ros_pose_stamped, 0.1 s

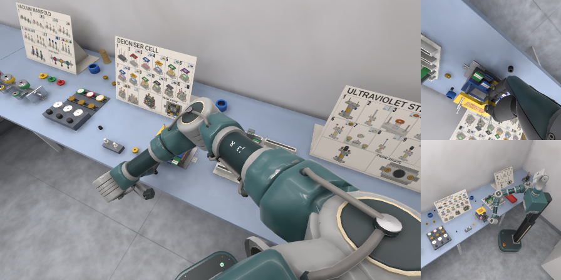R 543 -37 106, 63 -78 3, 8 3 -100, 2, tips 14 37 124, 24 53 126, 5 54 125, -10 43 56, -22 42 51. Base. Head -27 55. Camera 119 -34 719, 51 -26 -82, -45 -89 0
pose: {position: {x: 0.5425, y: -0.0370, z: 0.1061}, orientation: {x: -0.205, y: 0.667, z: -0.665, w: 0.267}}
gripper: {position: 0.0016}
thumb: {thumb_x: 0.0145, thumb_y: 0.0369, thumb_z: 0.1243}
index: {index_x: 0.0237, index_y: 0.0525, index_z: 0.1257}
middle: {middle_x: 0.0052, middle_y: 0.0543, middle_z: 0.1250}
ring: {ring_x: -0.0104, ring_y: 0.0430, ring_z: 0.0556}
little: {little_x: -0.0222, little_y: 0.0422, little_z: 0.0506}
base: {forward: 0.0000, left: 0.0000, turn_left: 0.000}
head: {pan: -0.468, tilt: 0.961}

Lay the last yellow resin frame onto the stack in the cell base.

pose: {position: {x: 0.5418, y: -0.0367, z: 0.1005}, orientation: {x: -0.205, y: 0.666, z: -0.665, w: 0.268}}
gripper: {position: 0.0000}
thumb: {thumb_x: 0.0227, thumb_y: 0.0769, thumb_z: 0.1023}
index: {index_x: 0.0178, index_y: 0.0294, index_z: 0.1133}
middle: {middle_x: 0.0046, middle_y: 0.0375, middle_z: 0.1153}
ring: {ring_x: -0.0102, ring_y: 0.0424, ring_z: 0.0558}
little: {little_x: -0.0215, little_y: 0.0413, little_z: 0.0510}
